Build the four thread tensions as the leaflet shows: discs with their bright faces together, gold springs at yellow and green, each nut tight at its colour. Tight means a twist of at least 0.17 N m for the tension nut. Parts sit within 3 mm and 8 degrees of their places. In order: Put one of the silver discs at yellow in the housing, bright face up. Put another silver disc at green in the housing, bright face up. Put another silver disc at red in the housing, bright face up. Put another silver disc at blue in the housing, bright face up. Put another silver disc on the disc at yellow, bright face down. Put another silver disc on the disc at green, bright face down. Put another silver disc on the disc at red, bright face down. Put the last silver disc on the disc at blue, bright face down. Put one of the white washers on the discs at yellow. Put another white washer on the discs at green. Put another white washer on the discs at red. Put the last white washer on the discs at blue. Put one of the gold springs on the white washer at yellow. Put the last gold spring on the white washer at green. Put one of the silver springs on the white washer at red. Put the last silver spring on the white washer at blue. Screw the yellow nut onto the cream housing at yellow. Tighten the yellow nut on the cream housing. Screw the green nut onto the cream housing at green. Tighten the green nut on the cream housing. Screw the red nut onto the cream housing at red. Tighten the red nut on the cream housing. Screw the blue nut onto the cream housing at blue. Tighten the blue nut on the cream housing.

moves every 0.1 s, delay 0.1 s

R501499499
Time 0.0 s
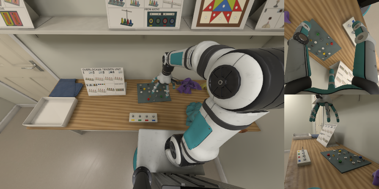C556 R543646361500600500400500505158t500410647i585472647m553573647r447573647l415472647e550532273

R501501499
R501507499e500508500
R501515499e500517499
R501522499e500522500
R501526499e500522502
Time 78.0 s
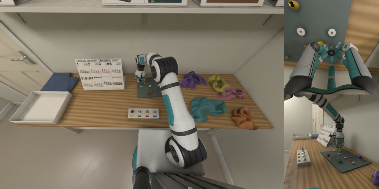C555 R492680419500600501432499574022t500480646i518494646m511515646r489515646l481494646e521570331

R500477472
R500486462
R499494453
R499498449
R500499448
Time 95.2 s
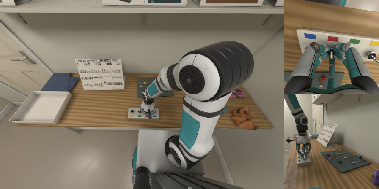C556 R510682337500600500433500574024t500480646i519494646m512516646r489517646l480494646e534532290

Rt500499500i501499500m501501500r499501500l499500500
Rt500497500i503499500m502502500r498503500l497499500
Rt500496500m502503500
Rm502503500r498502500
Ri502499501r498501501l498499501
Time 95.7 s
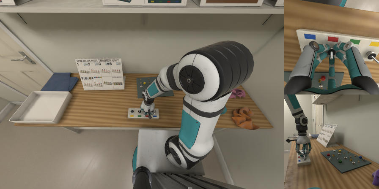C556 R510682337500600500433500574031t500476646i522493645m513519646r487519646l478493646e534532290

Rt500499500i502499501
Rm501501500r499501501
Rl499500500
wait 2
R501494499
R501489499
R501481499
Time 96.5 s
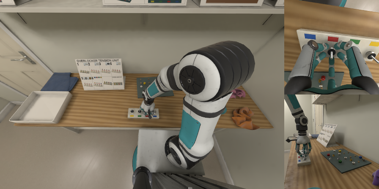C555 R506684335500600500432500574035t500475646i524492646m515521646r485520647l476492646e531534286

R501476500
R503478504
R506483510500499500500
R511489521500498500500
R517493532500497500500
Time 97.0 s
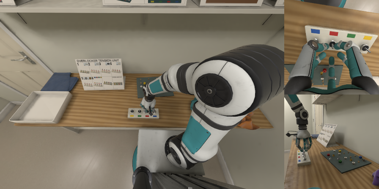C555 R512670341500600500432500574035t500475646i524492646m515521646r485520647l476492646e539529282

R521497540500496500500
R524499545500495499500
R525500547500495499500
R525500548501494500500
R525499547501494500500
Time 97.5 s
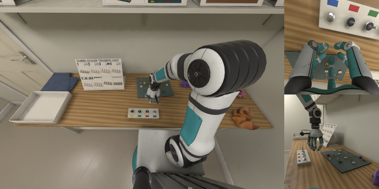C555 R520673362500600499425500567035t500475646i524492646m515521646r485520647l476492646e537537295

R525499547501494499500
R525499547501493499500
R525499547501493500500
R525499547501493500500
R525499547501493500500
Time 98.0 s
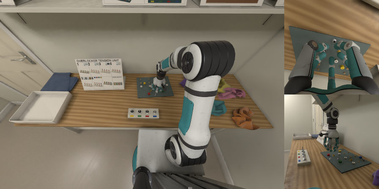C555 R533673389500600500417500556035t500475646i524492646m515521646r485520647l476492646e540546312

R525499547501493500500
R525499547501493500500
R525499546501494499500
R525499546501494499500
R524500546501495500500
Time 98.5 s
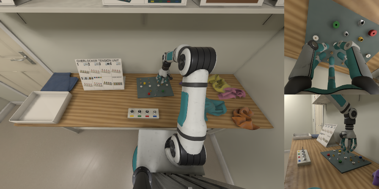C555 R546673415500600500411500545035t500475646i524492646m515521646r485520647l476492646e545561328

R523500544500495500500
R520501538501496500500
R516502530501497500500
R512503520501498500500
R507504512
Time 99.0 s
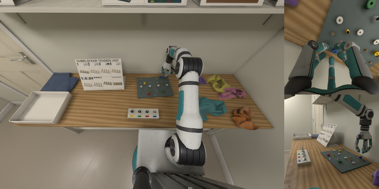C555 R556674436500600499407500538035t500475646i524492646m515521646r485520647l476492646e550580340

R503503505501499500500
R501502501
R501500500
hold
hold
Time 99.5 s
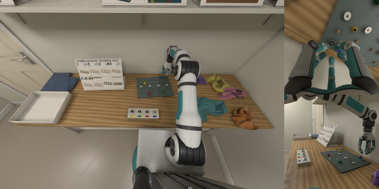C555 R558675439500600500407500537035t500475646i524492646m515521646r485520647l476492646e550582341

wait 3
R500503498
R501508498
R501514499
R501520499
R500523498
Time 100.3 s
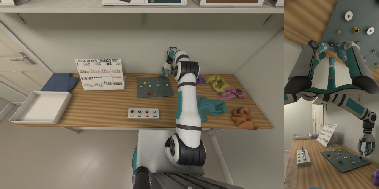C555 R558680439500600500407500537035t500475646i524492646m515521646r485520647l476492646e550585342

R500521499
R500517499
R501511499
R501506499
hold
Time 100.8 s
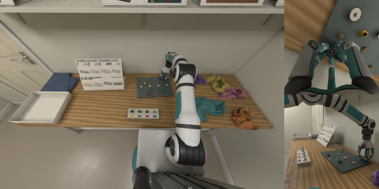C555 R558690438500600500407500537035t500475646i524492646m515521646r485520647l476492646e550589344

hold
R500499498t500501500i499501500m499499500r501499500l501500500
Rt500505500i496502500m497496500r503496500l504501500
hold
Rt500505500i495501500m497496500r503496500l505502500
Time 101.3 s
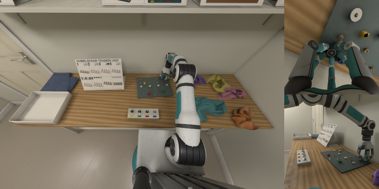C555 R557691438500600500407500537030t500477647i522493647m514519647r487519647l478493647e550589344

Rt500502499i497501498m498497498r502497498l503501498
Rt500503499i495501498m497496498r503495498l505502498
hold
R501497499t500503499
R501496499
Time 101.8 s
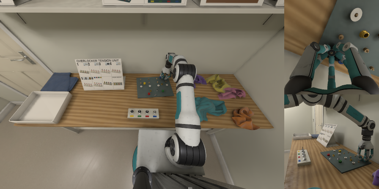C555 R557691438500600500407500537023t500480646i518494646m511516646r489515646l481494646e550589344

R501493499
R501492499
R500491499
R500492499
R500494499
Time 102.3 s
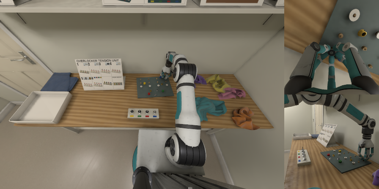C555 R557687439500600500407500537022t500481646i518494646m511516646r489515646l481494646e550587343

R501497499
hold
hold
R500495499
R500489498
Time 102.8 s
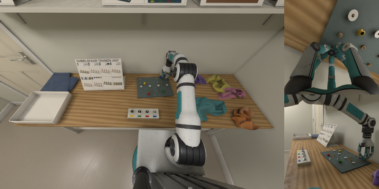C555 R558686439500600500407500537022t500481646i518494646m511516646r489515646l481494646e550587343

R500479496
R498473491
R495473482
R491478473
R488487463
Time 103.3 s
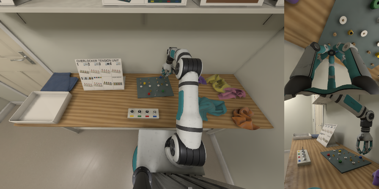C555 R554673429500600501407500537022t500481646i518494646m511516646r489515646l481494646e549573336

R485494455
R484498450m499498499l504500498
R483499449
R483499450
R484499450
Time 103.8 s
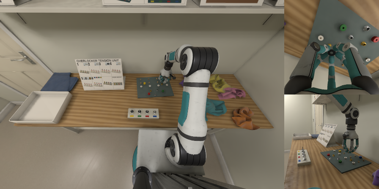C555 R546673405500600501407500537022t500481646i518494646m512516646r489515646l482493646e545553320

R484499449
R483499449
R483499449
R483499450
R484499450
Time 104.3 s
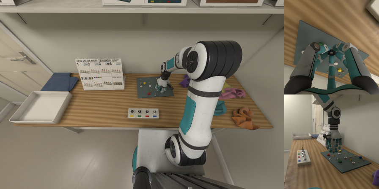C555 R537673378500600501407500537022t500481646i518494646m512515646r489515646l482493646e541540303

R484499449l503501499
R484499449
R484499450
R484500451
R484500453
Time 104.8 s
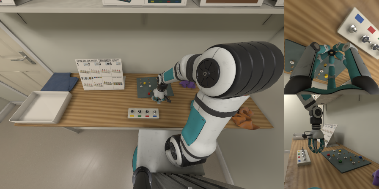C555 R527673350500600501407500537022t500481646i518494646m512515646r489515646l482493646e540533284

R487501460
R491503468
R494505479
R497506487
R499504494
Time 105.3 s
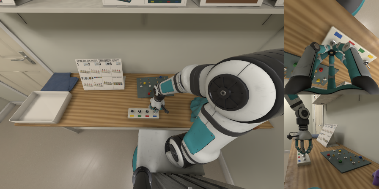C555 R526672337500600500407500538022t500481646i518494646m512515646r489515646l482493646e543528278

R500502498
hold
R501500500
hold
hold
R501501500
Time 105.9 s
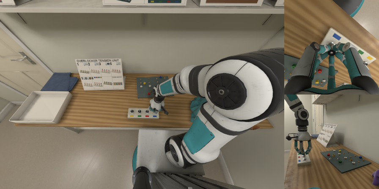C555 R526673337500600500407500538022t500481646i518494646m512515646r489515646l482493646e543528279

R501503500t500503498r503497498l503502498
R501503499
R501503499
R501503499
R501502500
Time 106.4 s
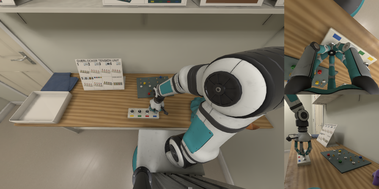C556 R526675337500600500407500538022t500481646i518494646m512516646r489516646l482494646e542529281

R501501500
R501501500
R501501499
hold
hold
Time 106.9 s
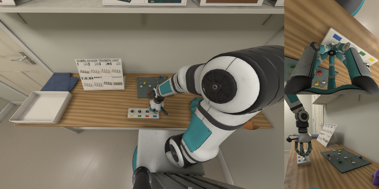C555 R526676337500600500407500538022t500481646i518494646m512516646r489516646l482494646e542529282

hold
R501501499t500503499r502496498l503500499
R501502500
R501506500
R501509499
R501511499
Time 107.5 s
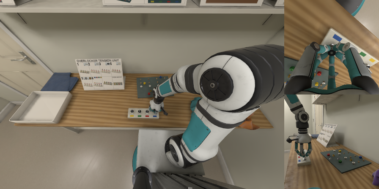C555 R526678337500600500407500538022t500481646i518494646m512516646r489516646l482494646e541530285

R502511499
R501508500
R501504500t500502499i498501499r501497498l502501499
Rt500501500i499500500m499500500r500499500l501500500
Rt500499500i501500500m500501500r500501500l499500500
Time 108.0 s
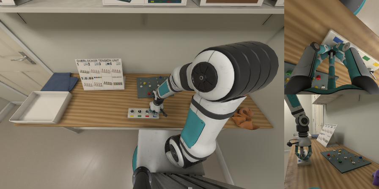C555 R522685335500600500407500537023t500481646i518494646m512516646r489516646l481494646e537534287

Rm501501500r500501500
Rt500499500r500501500l499500500
Rt500499500i501499500m501501500r499501500l499499500
Rt500497500i503499500m502503500r498502500l497499500
Rt500497500m502502500r498503500
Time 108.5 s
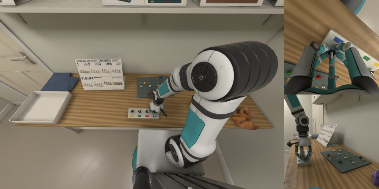C556 R526682337500600500407500538026t500479646i520493646m513517646r488517647l480493646e540531289

Rt500497500i503499500m502502500r498503500l497499500
Rt500498500m501502500r498502500
Ri502500500
Rt500499500
hold
Rm500500501l499500501
hold
R501499499
R501495499
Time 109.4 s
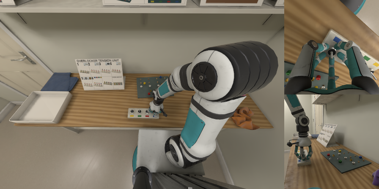C556 R526682337500600500407500538034t500475646i524493646m515520647r485520647l476492647e540531289

R501490499
R501483499
R501477499t500501501i499500501m499499500r501499500l502501500
R500478503t500501500i498500500m498497499r502498499l504501499
R500482508t500503499i496501499m496495498r503496498l506502498
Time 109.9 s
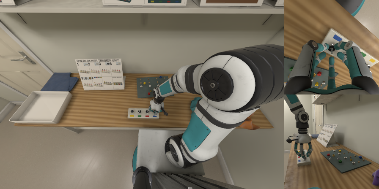C555 R522677335500600500407500537033t500475647i524493647m514520647r485520647l476492647e539531277

R499488520t500501499i498500499m499498499r501499499l502501499
R498493531t500501500i500500501m501501500r500500501l499500500
R497497541t500500501i501500501
R497499547m501502501r499501501
R497500550
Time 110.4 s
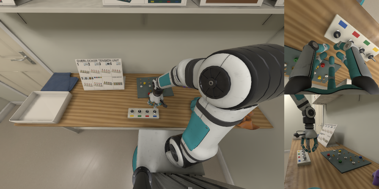C555 R524669353500600500407500538030t500477647i522493647m514518646r487519647l478493646e541531290

R497499551
R497499551
R497499550
R496499550
R496499550
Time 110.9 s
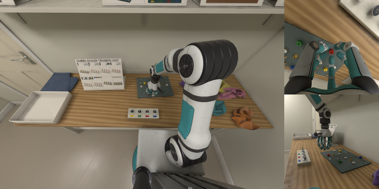C555 R518673379500600499407500537031t500477647i522493647m514519647r486519647l478493646e534543307

R496500549
R497500546
R498501538
R498502530
R499503520
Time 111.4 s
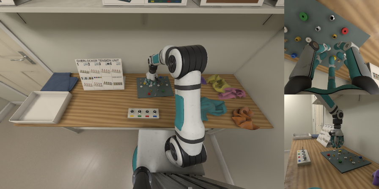C555 R516673404500600499407500537031t500477647i522493647m514519647r486519647l478493646e532555322

R500504512
R501503505
R501501501
hold
hold
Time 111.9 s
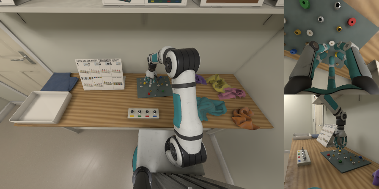C555 R515675409500600500407500537031t500477647i522493647m514519647r486519647l478493646e532558324

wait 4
R500503499
R500508499
R501515499
R501520499
R501523499
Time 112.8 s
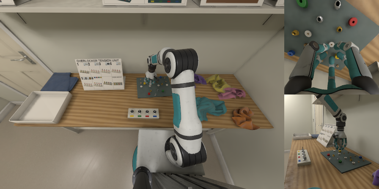C555 R515681409500600500407500537031t500477647i522493647m514519647r486519647l478493646e531561327

R501522499
R501517499
R501511499
R501506499
hold
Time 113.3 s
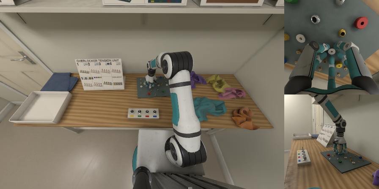C555 R515690409500600500407500537031t500477647i522493647m514519647r486519647l478493646e531565330

R501500499
Rt500502500i498501500m499498500r501499500l501500500
Rt500505500i495502500m497496500r503496500l504501500
Rt500505500m497496500
Ri496501500m497496500r503496500l504501501
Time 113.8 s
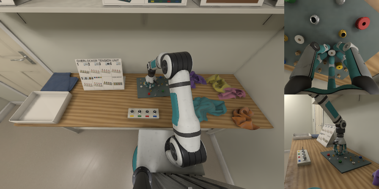C555 R515691409500600500407500537024t500481647i519494647m512516647r488517647l481494646e531565330

Rt500503499i495501498m497496498r503496498l503501499
Rt500501500i499500500m499499500r501499500l502501500
hold
R501497499
R501495499r501499500
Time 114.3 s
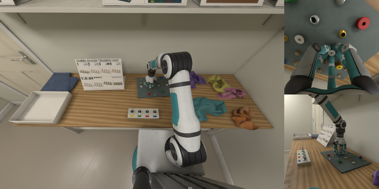C555 R515690409500600500407500537021t500482647i517494647m511515647r489515647l483495647e531565330

R501494499m499499499
R501492499t500501499
R500491499m499498499r501498499l502500499
R500492499
R501495499
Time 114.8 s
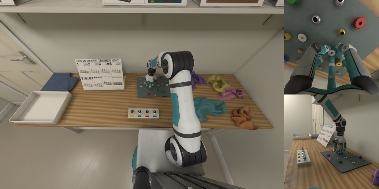C555 R515687409500600500407500537020t500482647i518494647m511515647r490515647l483494647e531563329

R501497499
Ri499500499
hold
R501498499
R501495499i499501499r501498499l502501500
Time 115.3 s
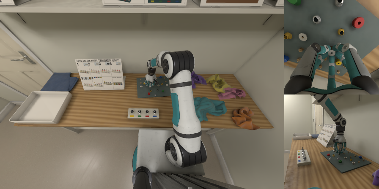C555 R515686409500600500407500537020t500482647i517494647m511514647r490514647l483494647e531563328

R501489499
R499481496i498501500
R497474492
R493473485t500502500m498498499l502501499
R489477477
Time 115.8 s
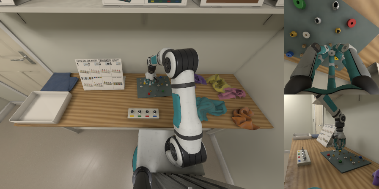C555 R513675404500600500407500537019t500482647i517495647m510514647r490514647l483494647e531556322

R483485467t500502499i498500499r501498498
R478493459
R476498456l502501499
R476499454r501498499l502501498
R476499454i498501499
